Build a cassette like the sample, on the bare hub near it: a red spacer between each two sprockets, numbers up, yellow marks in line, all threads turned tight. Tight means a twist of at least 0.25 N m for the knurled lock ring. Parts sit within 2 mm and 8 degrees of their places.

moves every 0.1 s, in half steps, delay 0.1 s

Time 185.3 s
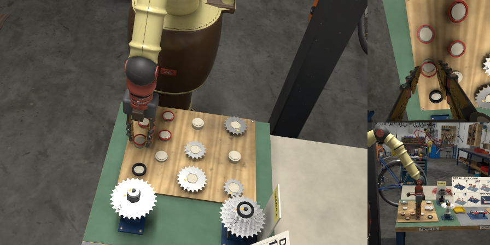C550 R491745435500600500599500487041e503595502

R500400424
R498408408
R497418396
R498426388
R499434384498498498500
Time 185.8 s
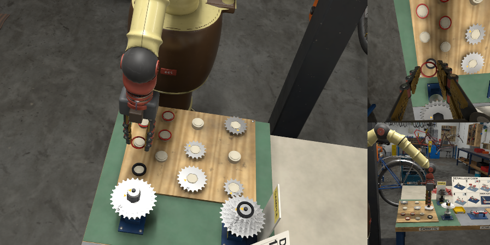C550 R491722413500600501599500487041e505593500

R498444382
R498458382
R497474386
R497498404
R498516429
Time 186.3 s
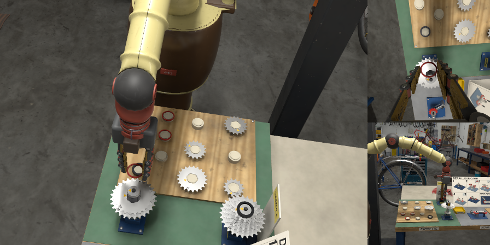C550 R491711382500600501599500487041e504607484

R498524462
R499520486
R498510500
hold
R498498502
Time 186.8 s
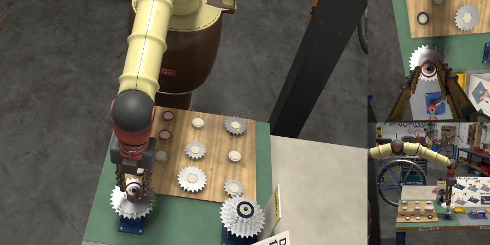C550 R491716375500600500599500487041e504617476

hold
hold
hold
R499496504
hold
R499496504
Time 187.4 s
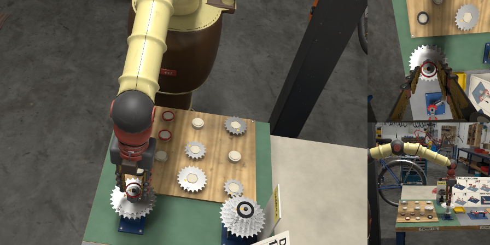C550 R491717375500600500599500487041e504617476

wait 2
R499498504
R499500504
R499502504
R500504502
R500506502
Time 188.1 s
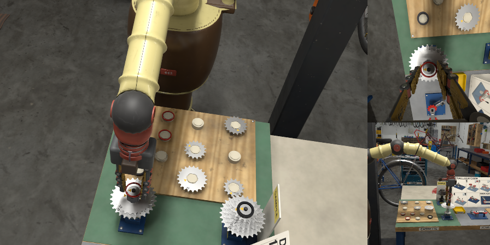C550 R491717375500600500599500487041e504617476

R498508502
R499508504
R499508504
R498506502
R499508504
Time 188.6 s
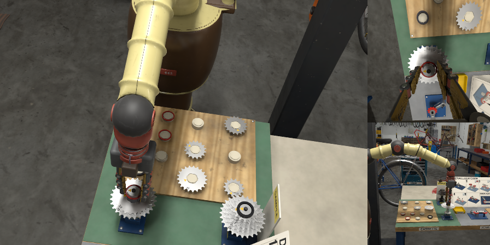C550 R491720375500600500599500487041e504619476

R499508504
R499506504
R499506504
R499508504
R499508504
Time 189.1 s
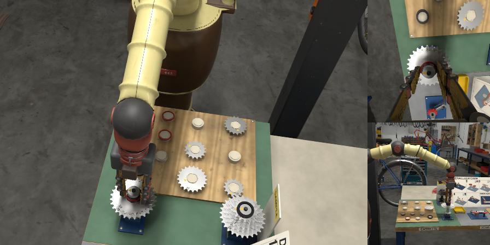C550 R491722375500600500599500487041e504619475

R501508504
R501504504
Re500516482
hold
hold
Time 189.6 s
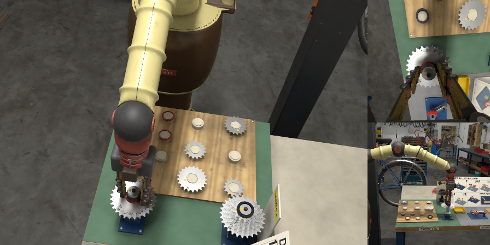C550 R491724375500600500599500487041e504620475

hold
R499498504500500500510
hold
hold
hold
hold
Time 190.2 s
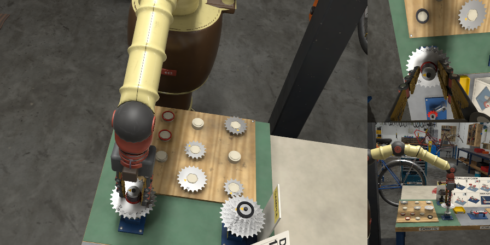C550 R491724375500600500599500487048e504620475

hold
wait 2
R498482502
R498464502
R501442504
R508432510500500500540
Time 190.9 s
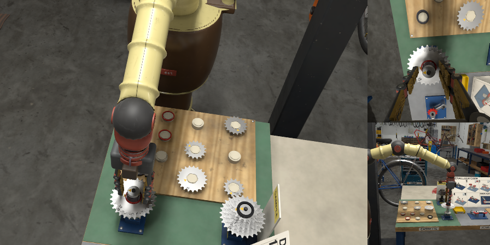C550 R491720375500600500599500487051e504619475

R532438526500496500540
R557460545500492500540
R579486562500486500540
R589508570500480500540
R594530571502478500540
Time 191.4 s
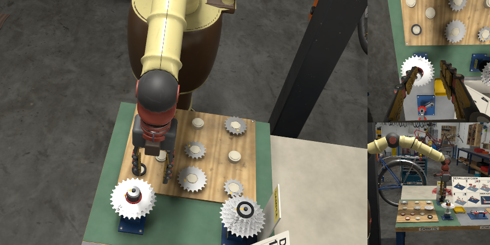C550 R504711385500600499600500495059e509606483

R589546568502478500539
R579562562502478500500
R570574558502480498500
R556582547502480498500
R541584536500480498500
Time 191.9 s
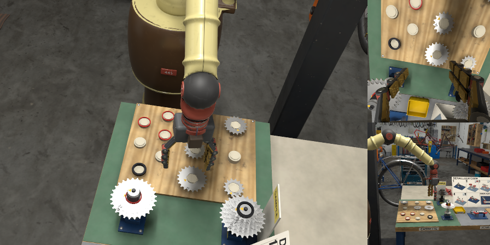C550 R527729402500600500599500516102e521601490

R526574523500480498500
R513562513500484498500
R503540505500488500500
R499524504500492500500
R499508504
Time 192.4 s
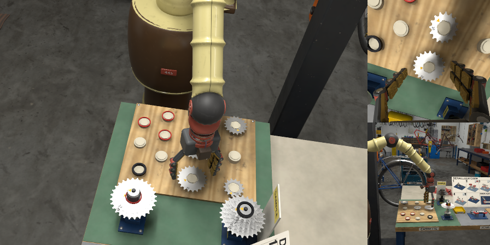C550 R531744405500600501596500529102e524607486

R499500504
hold
hold
R500506500
R500514500
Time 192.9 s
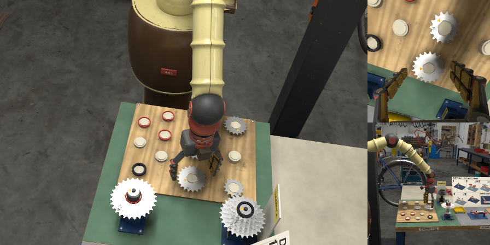C550 R531745405500600501595500530102e524607486

R500520502
R498518500498500500477
R498514502
R498508502
hold
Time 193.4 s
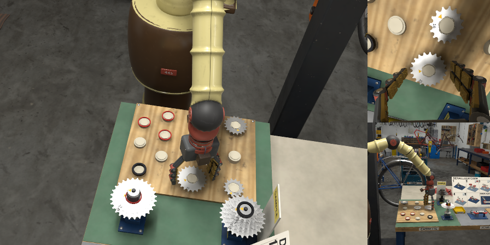C550 R531750404500600500595500530102e524610484

hold
hold
hold
hold
hold
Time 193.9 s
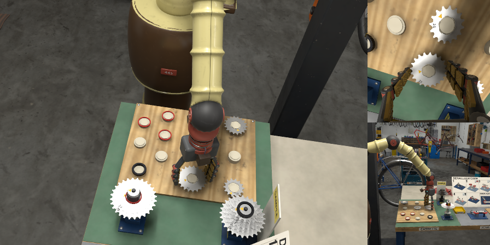C550 R531750404500600500595500530087e524611484

hold
R498482502
R496462501
R489428494500504498500
R477404489500510498500
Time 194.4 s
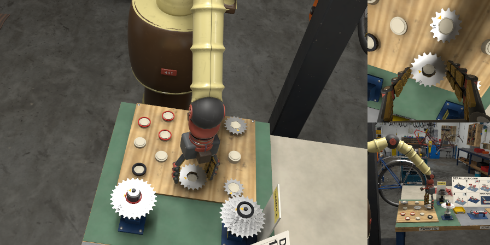C550 R531746404500600500596500530086e524609485

R459390474500516500500
R445394463502518500500
R431406450502520500500
R420420442500522500500
R410434438500522502500
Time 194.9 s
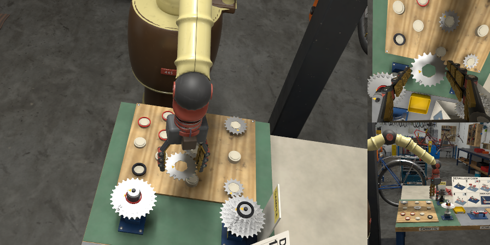C550 R518720395501600500599499515086e518601489

R406448437500522502500
R408468436498522500500
R413488441498522500500
R430512454498518500500
R452530470498514502500
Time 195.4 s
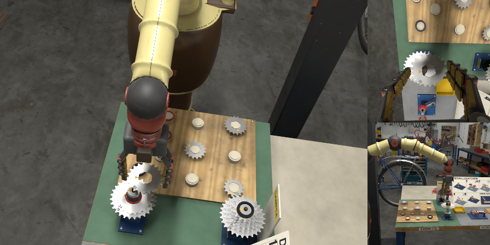C550 R494713377501600501600499493086e505613478

R474532485498512502500
R491520496498508500500
R500508502498504500500
R501500506
hold
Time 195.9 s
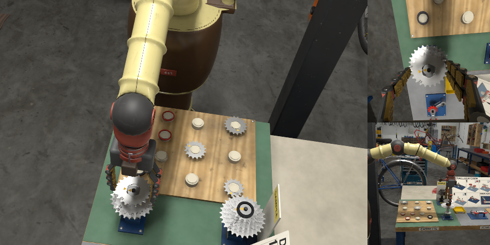C550 R491718375500600500599500487086e504618476

hold
hold
R498500502
R498500502
R498504502
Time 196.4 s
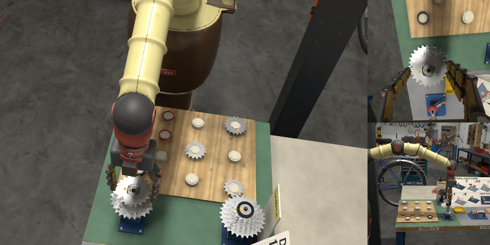C550 R491719375500600500599500487086e504618476

R498506502
R499508504
R499506504
R499506504
R500506502
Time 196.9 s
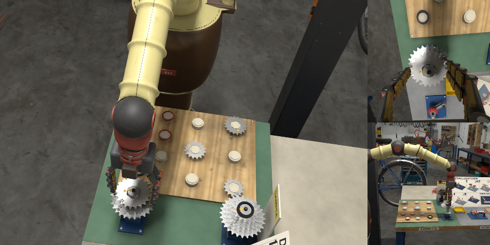C550 R491722375500600500599500487086e504619475

R500508502
R498508502
R499508504
R499508504
R498506502
